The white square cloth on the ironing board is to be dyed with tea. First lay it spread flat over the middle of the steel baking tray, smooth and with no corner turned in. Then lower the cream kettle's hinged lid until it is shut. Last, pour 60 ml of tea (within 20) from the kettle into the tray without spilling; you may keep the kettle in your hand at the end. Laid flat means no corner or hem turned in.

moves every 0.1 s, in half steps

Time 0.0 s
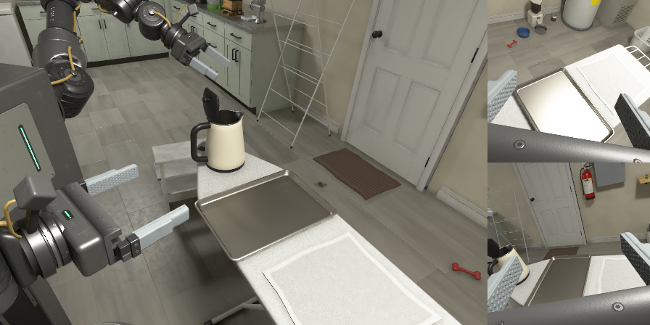C536 R470569335569507572572502431110e417572220 L486570459584550479478496403110e373523502

hold
hold
L501504502497498499500
L506512506491496501500
L510522508487494502500e513534523
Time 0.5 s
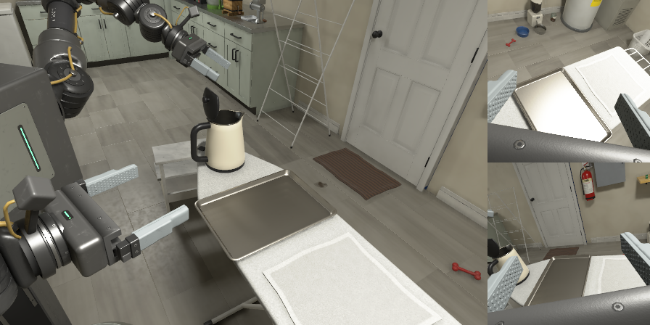C536 R470569335569507572572502431110e417572220 L487571460584549478480492402110e373525503

L514532507482494502500e521550532
L519540507478492503500e528558535
L524550503474490505500e536566536
L526560492472490509500e549576537
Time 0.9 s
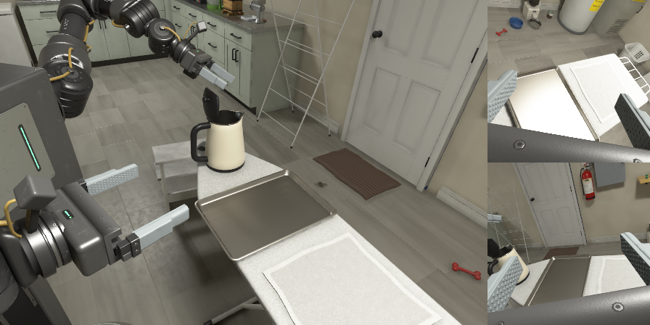C536 R470569335569507572572502431110e417572220 L491581461584548475486475404110e379537510

L530568480471492510500e559582535
L536576467472494511500e573584531
L539580453473496513500e585584523
L539580439474498515500e595582514
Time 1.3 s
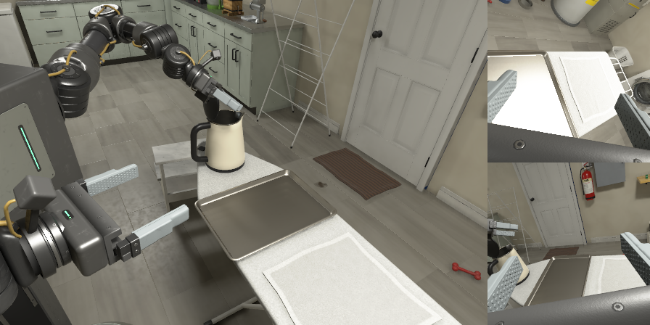C536 R470569335569507572572502431110e417572220 L498595454582549469492456410110e394555517

L538578423479500516500e610576504
L535576408485504517500e623566493
L534570399489506517500e627552481
L529564395495508515500
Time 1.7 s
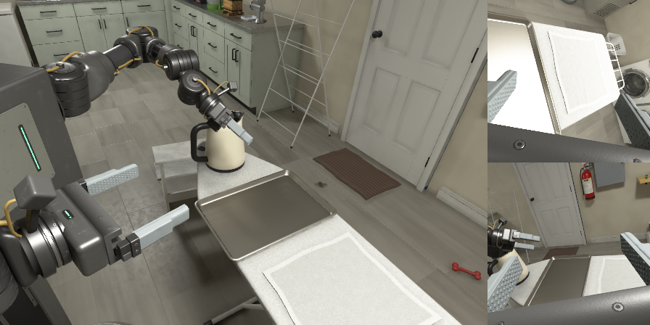C536 R470569335569507572572502431110e417571220 L507613433574554460496444417110e419569515

L523554396503510512500
L517548402510510508500e627506445
L515536414515510505500e617482437
L515524425519510500500e609460433
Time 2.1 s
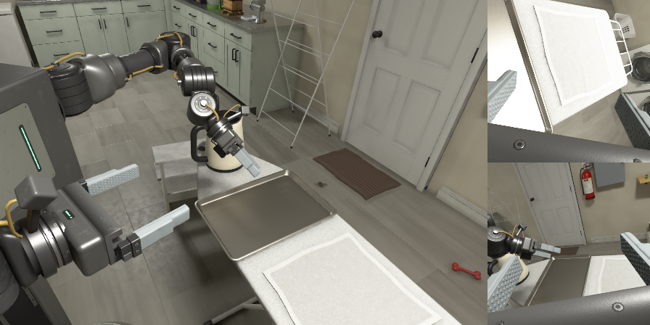C536 R470569335569507572572502431110e417571220 L511622413568561459493451413110e446570504

L514522438522508497500e596452427
L517512453526506492500e588446423
L520504468528506491500e573442426
L522498478526504488500e556440429
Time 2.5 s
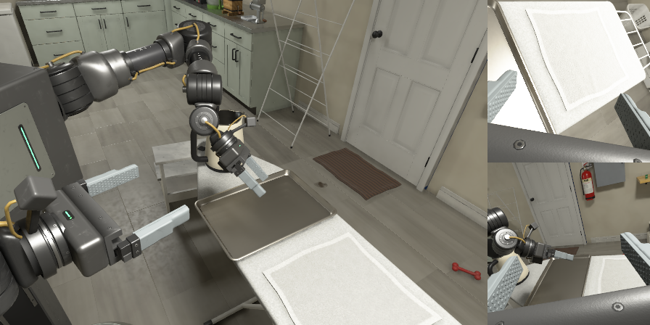C536 R470569335569507572572502431110e417572220 L515624404570564468486468406110e464559489

L521490488524504486500e542438436
L521486496523502485500e534442439
L521482498520500487500e525448447
L518484502517500489500e516456458
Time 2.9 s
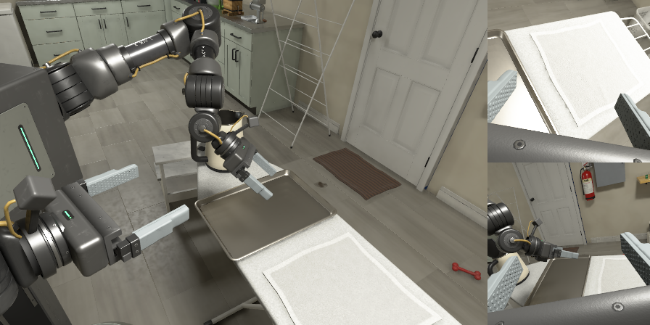C536 R470569335569507572572502431110e417572220 L520621403576561477482485403110e472547476

L514486503513500491500e510464467
L509490503507500493500e506476477
L506494501505500497500e502486489
L501498502502500499500e501496497
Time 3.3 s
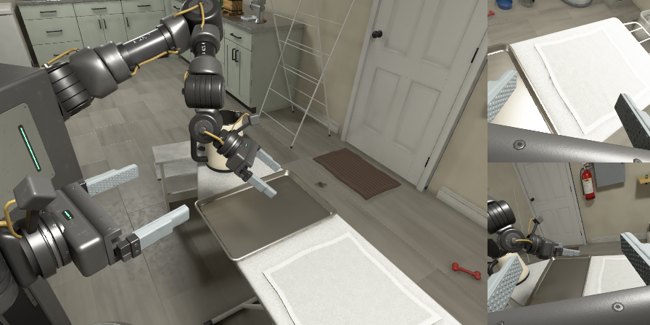C536 R470569335569507572572502431110e417572220 L521619403578559480481491402110e473542471

hold
hold
R507510503498500501500 L506504498500498500500
R517522508497500502497 L513510498500496500497e511514491
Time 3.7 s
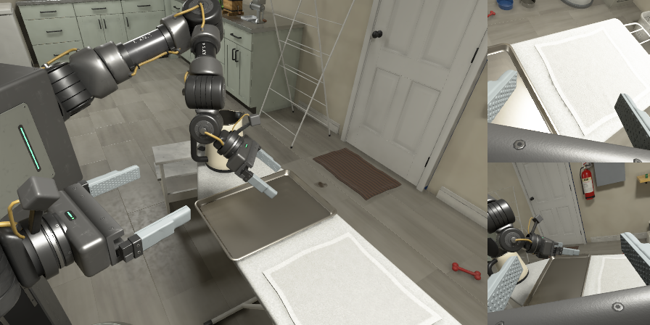C536 R471570336569508572572502431110e418572221 L522620403578559481483491402110e474542471

R530542516496500505500 L525520498503492501500e519528485
R541562523494498506495 L535528499503490501495e525538479
R548580529491498508500 L546538496502486499500e530544469
R548592533488498508497 L550542496502484499497e531546463
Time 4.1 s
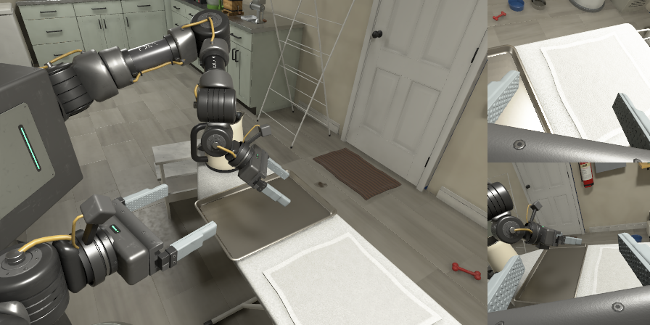C536 R480584341567515572573502432102e423581226 L530627403580559488491493401102e478549466

R546598537488498508500 L553546496503482501500
R546600537489498509497 L554546495503480501497
R546598534488500510500 L554544495503482501500
R548598533488500510497 L553544494503482501497
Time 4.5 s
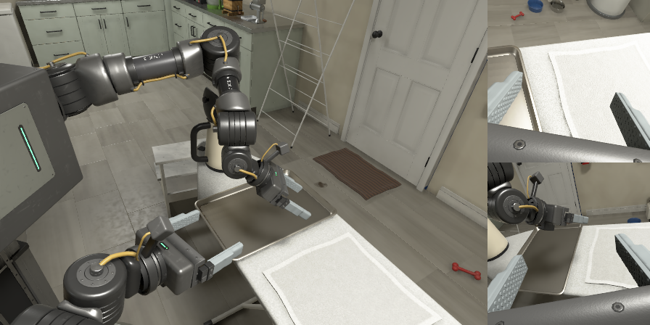C536 R490606349565526571574501432096e430594235 L542636402580560501505495400096e485557455

R550598536489498509500e528536546 L553544496502482499500
R550598536489498509497 L553544496503482498497
R552596535489498509500 L553544496504482499500
R551596534488498510500 L552544495503482501500
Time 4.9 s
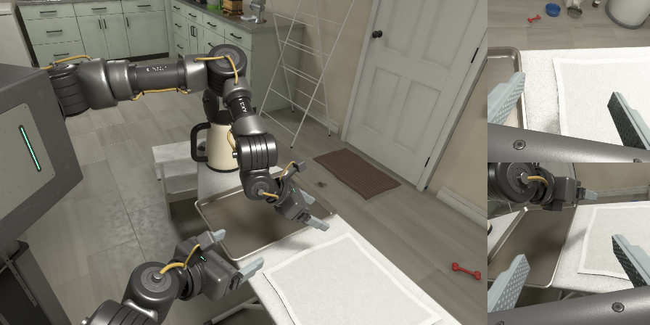C536 R501627357562536570575501434093e436601246 L554646401579560513518497402093e489565444

R551598534487498509500 L552544495503482501500
R553596532488500508495 L552544495502484499495e510536438
R552598535489500509500 L552544495502484499500
R551592534489498509500 L550542496503482501500
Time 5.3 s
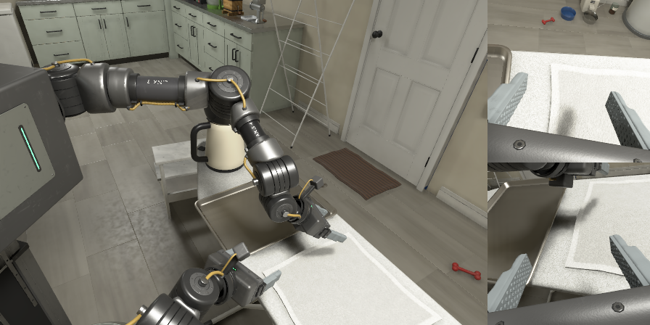C536 R513648364558546567576500435088e441608260 L565656400577559524531498405088e491573430

R544584531489498509500 L544538495503484501500
R538572525490500507497 L538532496502486499497
R528552517493500504500 L527522497502490499500
R518532512495500503500 L518514498
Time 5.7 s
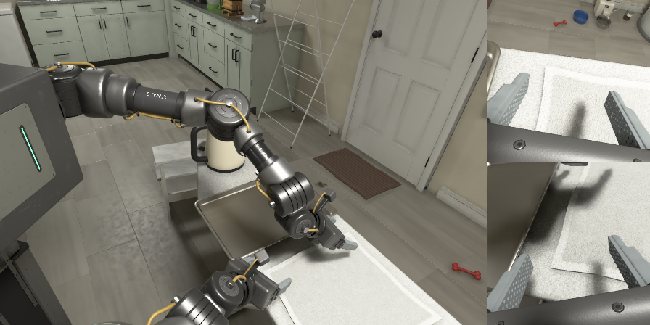C536 R520661369555552565576500435085e445611273 L572662399574559531539500408085e491582419

R508514504 L508504497500498500500
L500502500
hold
hold
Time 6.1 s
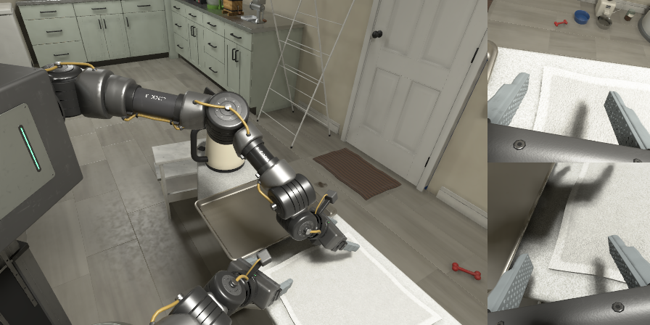C536 R521662369555553565576500435085e445611275 L573663399574559532540500408085e490584417

R504508507500500500486 L508508504502500499486
R510518515500500500460 L517518511502500499460
R516530525500500500460 L526530514500500500462
R520538530500500500460 L532536515500500500463
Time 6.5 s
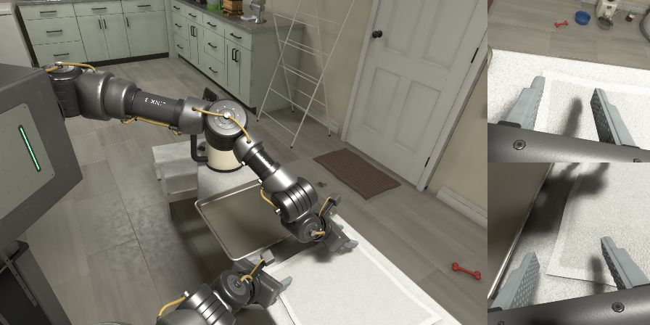C536 R523667373555553565576500435062e446613280 L577667401574559533540500408045e490587415

R518538527500500500460 L526538514
R512532518 L518532510
R505526508 L509526503
R501520502 L503520501e491524501
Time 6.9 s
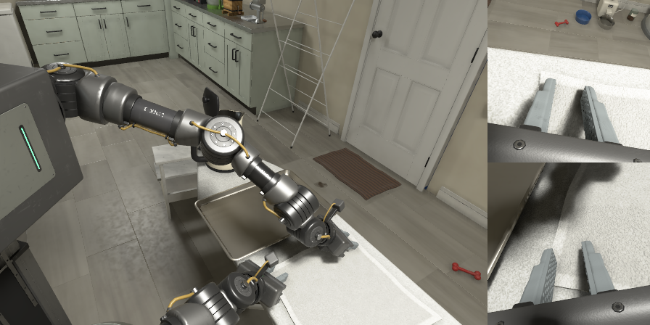C536 R526673377555553565576500435030e446616289 L581673403574559533540500408030e487595411

R499516498 L498516501e495518503
R500520500 L500520500
R500522500 L500520500
hold
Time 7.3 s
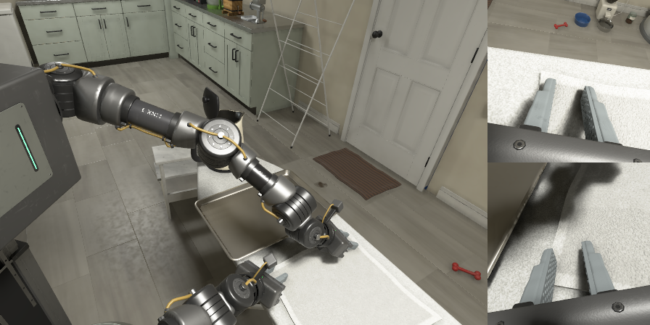C536 R526673377556551565576500435030e445616290 L580674403575557533540500409030e487598411

hold
R501512497498500504497 L500512500498502504497
R501504497496500505490 L502504499499502506490
R502504496 L502502496
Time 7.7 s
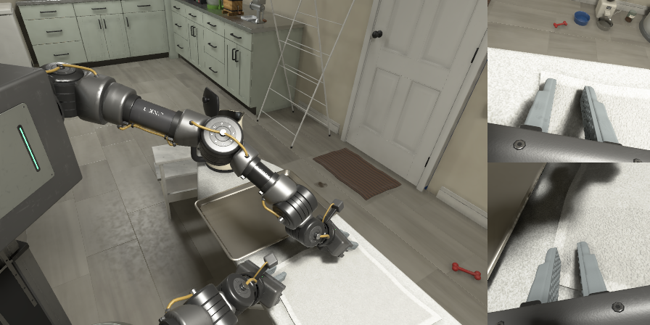C536 R526673376555552565576500435020e445616289 L581674403575558532540500408022e487597412

R503504493497500502490 L503502493499500503490
R503502491 L503502493498500501490
R504504492498500501496 L503504493498500501490
R505504489 L504504495500500500496
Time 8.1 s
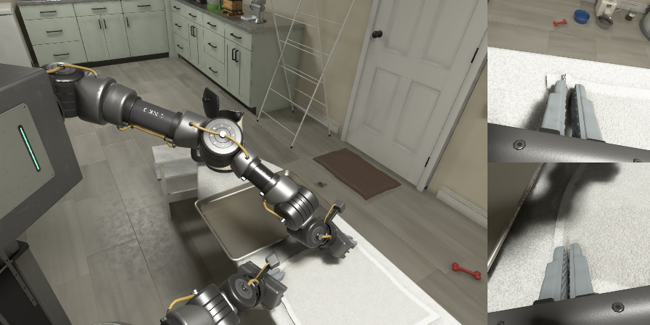C536 R526673375555553565576500435004e446616289 L581673402574559532540500408004e487597410

R503504491500500500497 L504502492
R504504492
hold
L500504500
hold
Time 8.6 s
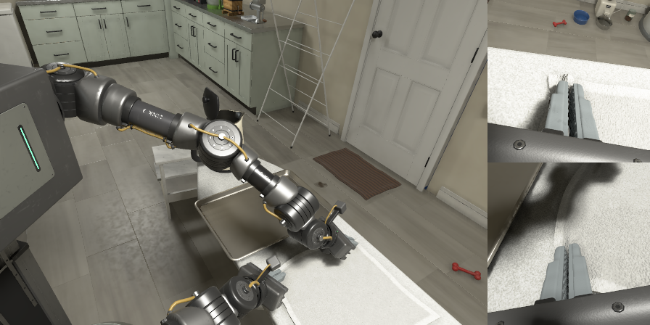C536 R527673375555552565576500436003e446616288 L581673401575558532540500408004e487597409

L502504499
R501504494
hold
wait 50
R501496497 L500496500
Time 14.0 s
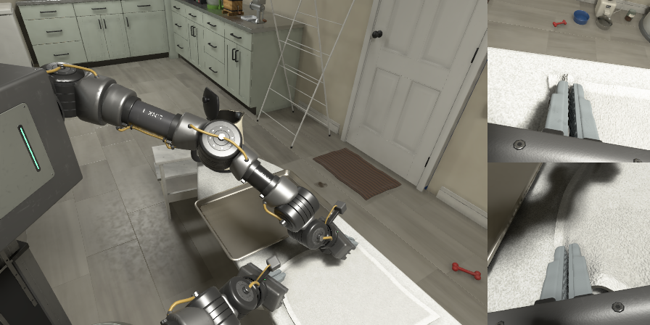C536 R527673375555552565576500436003e446616288 L582673401575558532540500408004e486598409

R499488498 L498488501
R498474501 L498474504
R494462506 L496460508500498500500
R485454514 L487454516500496500500
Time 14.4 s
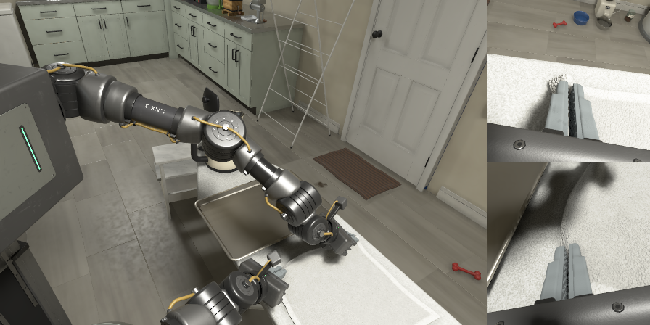C536 R527668375555553565576500435003e447613286 L581669402574559532540500408004e488592413

R479454523502498499500 L480454525500496500500
R474456534503498498500 L474456534499496503500
R467462541503496498500 L468462543499494503500
R460472548503496498500 L460472552500492500500
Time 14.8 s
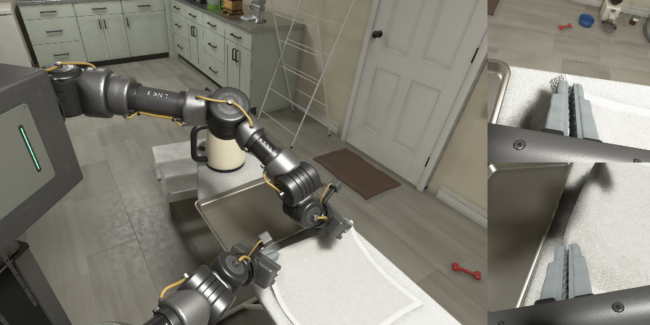C536 R521659381555551566577500436003e447611284 L576660408573559535543500410004e491583424

R458484552503496498500 L458484559500492500500
R453494560503496498500 L452494562500492500500
R451500564505494497500 L450500566499490503500e495484558
R448502563505494497500 L447504568499490503500
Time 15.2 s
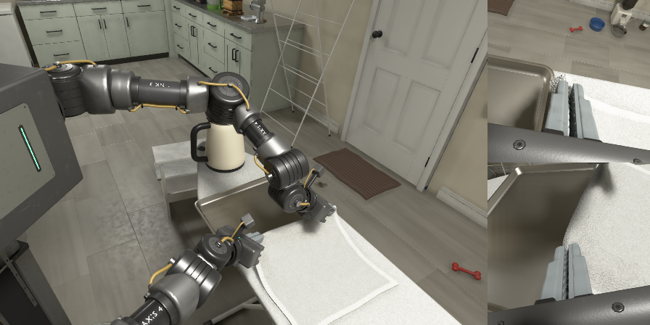C536 R511657394553548570579500439003e447613289 L566657421570560539548500412004e490579438

R449504560505496497500 L449504567501490502500
R452502558504496495500 L449504565500490500500
R457502555502496496500 L455504559500492500500
R465502542503496498500 L466504546501494502500
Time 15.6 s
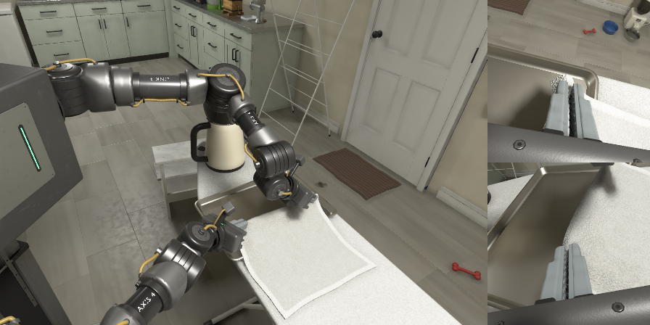C536 R501658406552545572581500441003e445617295 L555658434568560543554500416004e487578450

R477502527 L477502530501496502500
R488502510 L489500512
R497500502 L497500502500498500500
hold
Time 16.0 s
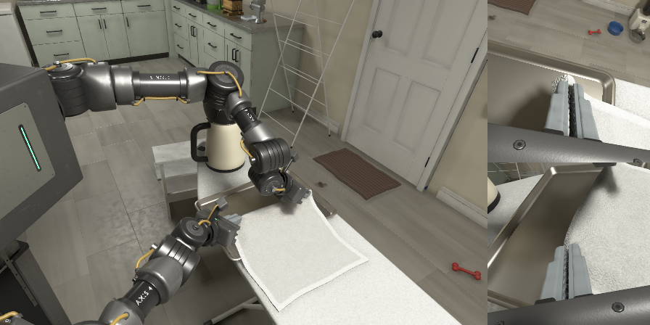C536 R498658410552544573582500442003e444619298 L552658438567560544555500417004e486578453

hold
hold
hold
Le506484487
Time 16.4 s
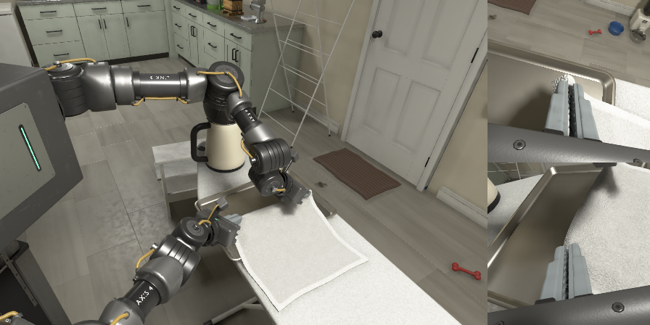C536 R498658410552544573582500442003e444619298 L552658438566560544555500417004e486578453

L500500500e511466473
Le513462470
Le509462463
Le509466463
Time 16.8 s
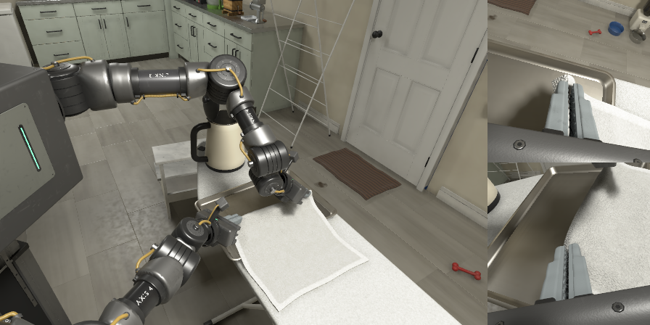C536 R498658410552544573582500442003e444619298 L552659438566560544555500417004e488571447

Le507464460
Le508472461
hold
hold
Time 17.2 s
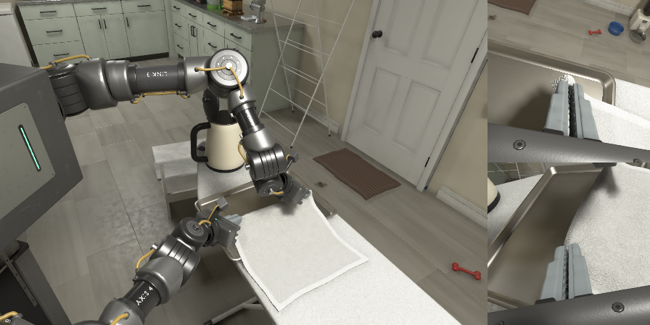C536 R498658410552544573582500442003e444619298 L552659438566560544555500417004e490565440

hold
hold
hold
R491500508500498500500 L492500510500498500500
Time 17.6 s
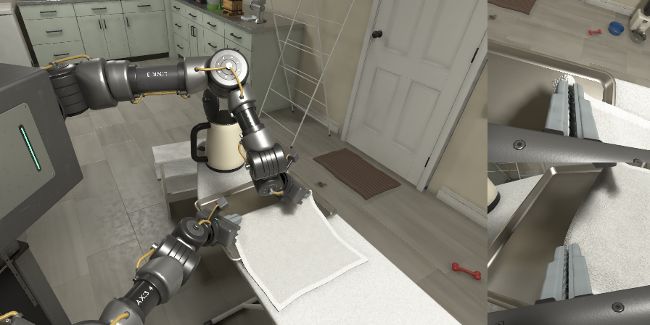C536 R498658410552544573582500442003e444619298 L552659438566560544555500417004e490565440

R483502518502498499500 L483502521
R471506536503496498500 L469506537500496500500e491516549
R461508550503496498500 L459508551498492501500e485526572
R454508557503496498500 L454510561498490501500e480532583
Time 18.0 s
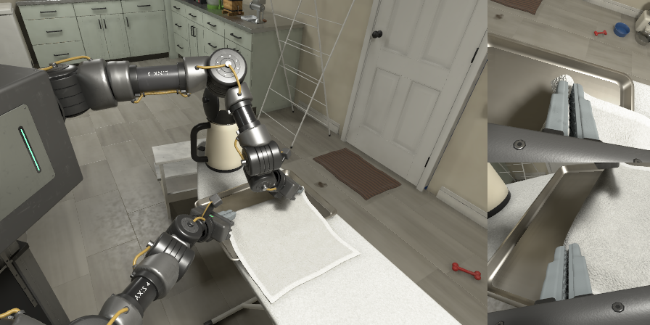C536 R494659415551542575583500444003e443621302 L548660444565561546558500418004e488568450

R452508558503496498500 L454508561500492500500e473530575
R456510553503496498500 L455510559501492502500e474530570
R461506547505496497510 L461508550500494500500e476516554
R466506539503496498504 L467506541500494500500
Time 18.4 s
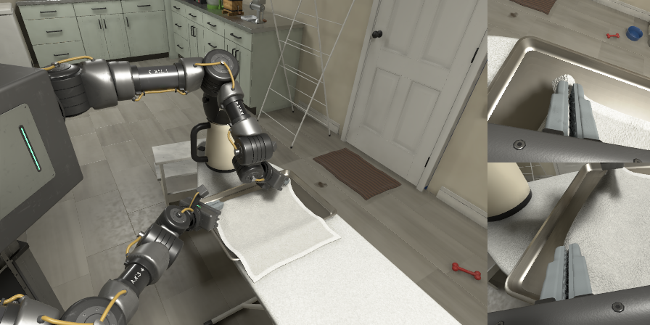C536 R484661428549539578584500446003e439625311 L537662458562561549563500422004e482573464

R472506530502498499521 L472506533
R480504520502498499500 L482504524500496500500
R488502510502498499538 L488502515
R491498504
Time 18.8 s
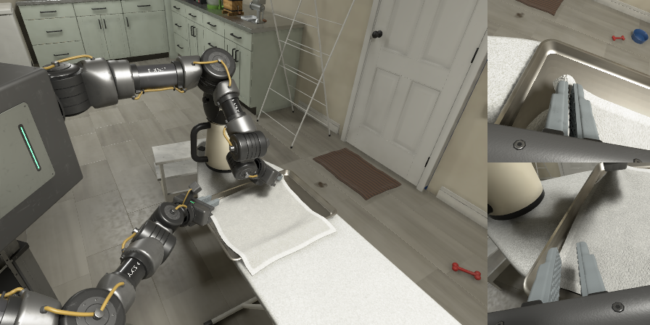C536 R479662433549538579585500448026e437626315 L533663463560561551565500424004e480574469

R493494497500500500529
R494484494
R493476493 L500500500
R489468491 L501500504
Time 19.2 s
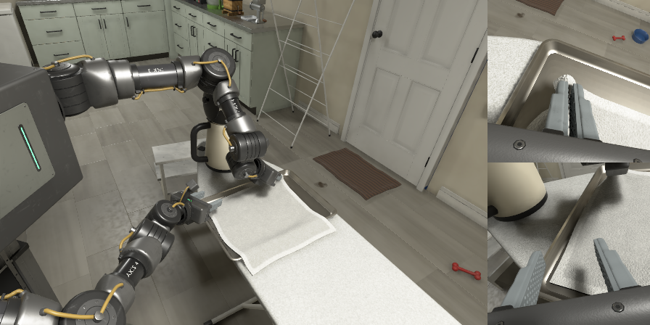C536 R478659432549537579585500448055e438626313 L533663463560561551565500424004e480574469

R489466483 L501500509
R487464477 L503500512
R486464471 L505502516e489506519
R487464466 L505502518e486508526
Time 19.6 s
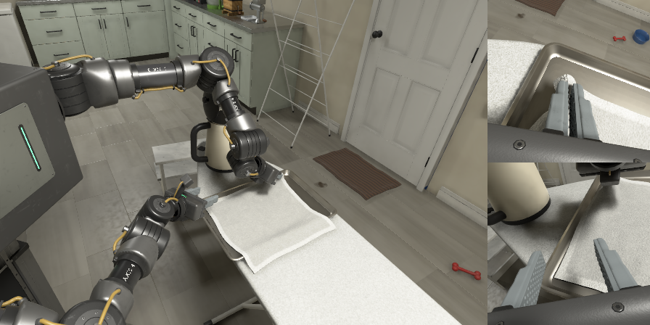C536 R475653429549538579585500447055e440624307 L533663465560561551565500424004e478574471

R488464467 L503502519e484508523
R489470472 L504502517e487508523
R490478478 L502502513500500500515e488508518
R496486486 L501500509e489508512
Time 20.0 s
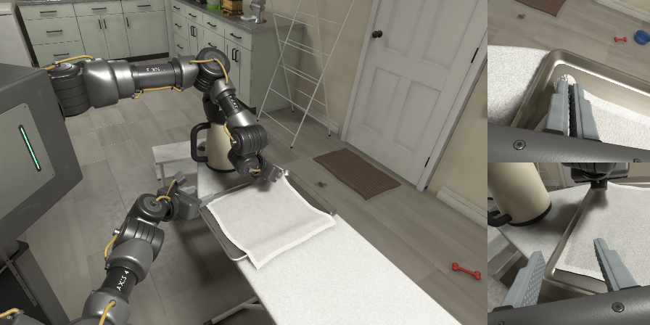C536 R472645422549538579585500448055e442622300 L534664470560562551565500424004e475576476

R497494492 L502500503500500500537e492510510
L500500500
hold
hold
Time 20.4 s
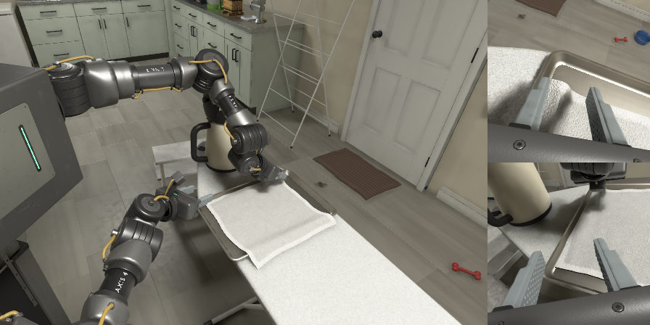C536 R472645421549538579585500448055e443621299 L534664470560562551565500424041e474577477

L500498500500500500509
hold
L500500500
hold
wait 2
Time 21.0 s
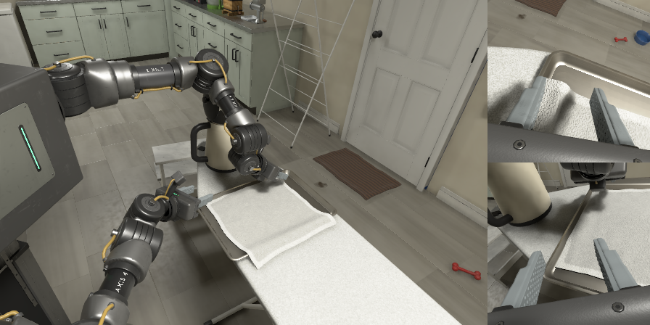C536 R472645421549538579585500448055e443621299 L534664470560562551565500424050e474577477

L498488494
L498472489
L497452481
R499498496502500499504 L495438474
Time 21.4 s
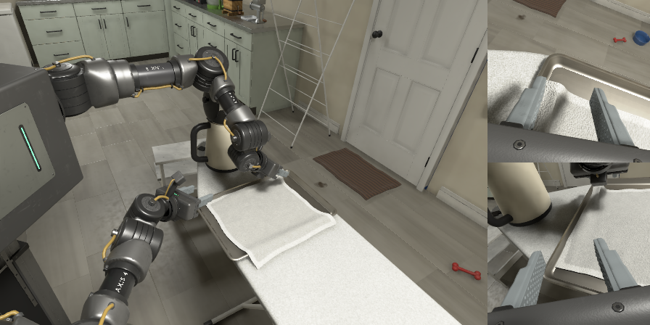C536 R472645421549538579585500448055e443621299 L534658468560562551565500424050e475575477

R505496485503498498500 L495426470500502500500e512450482
R511494469505494497513 L494426473501504502500e512432478
R519490449509490496500 L493436476499508503500e504432488
R524486431514486496511 L491450482499512503500e494446502
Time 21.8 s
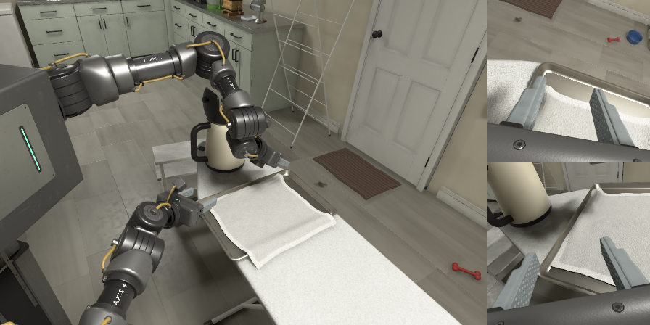C536 R474644415546533582587500451068e443621292 L533644462561562548562500421050e476563474

R532482417517484493500 L490460488499514503500e483460518
R534482410519482492510 L489470491498516504500
R542478408519482492500 L490474492498516504500
R546478410518482495508 L488474493498516504500
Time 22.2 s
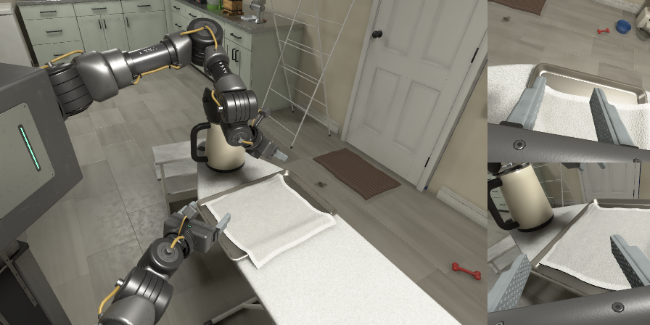C536 R482639396537520591593502462089e440618272 L530636460565564541553501415050e472557479

R555480416517482493500 L490472492498516504500
R561482422517484493506 L490472492498516504497
R568480424517484493500 L490474492498516504500
R568480429516484495505 L488474493498516504500
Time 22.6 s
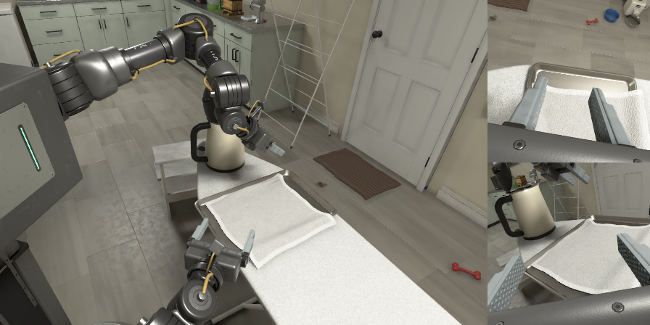C536 R495635379526507596597501474103e439614262 L528631458567567532542501409047e465555487

R565482435514486496500 L491476494499516503500
R556486447512490497500 L491480494499512503500
R538490463509492496500 L494486494499508503500
R524492475 L496490498498506501500
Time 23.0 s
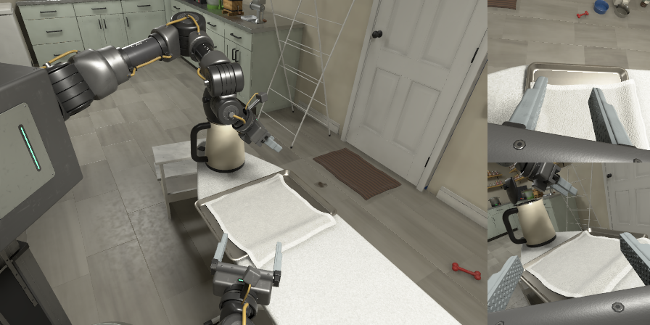C536 R506633368518499598598501482108e441612264 L526627457568568526534501406047e460555492

R511496488503498498500
hold
hold
hold
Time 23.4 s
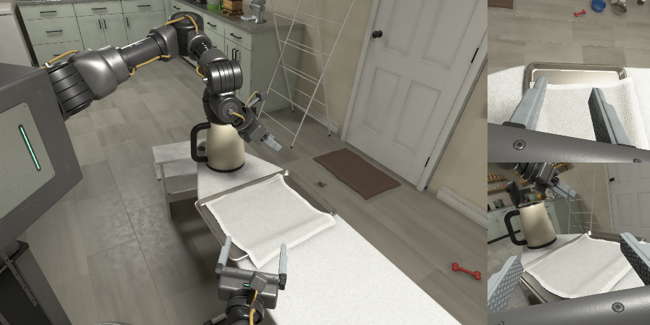C536 R508632366517496599599500483108e441612264 L526626457569569524532501405047e458555493

L493496497497502499500
L485494495493506497500
L474490493488512496500
L462486494484518494500
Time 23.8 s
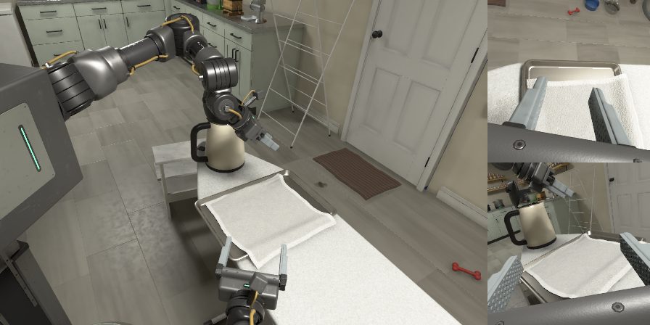C536 R508632365517496599599500483108e441612264 L524625456570569520529497404047e453557498

L448478498481522493500
L436470504483524497500
R500498500 L425462513487524502500
L418456525492522505500
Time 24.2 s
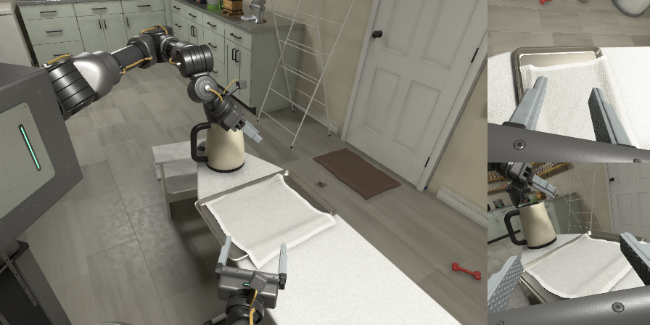C536 R508632366517496599599500483108e441612264 L510619457573568497512484402047e430569512

L414450533497522509500
L411448539500522512500
L414452540500518512500e422526513
L418454539500516512500e421492511
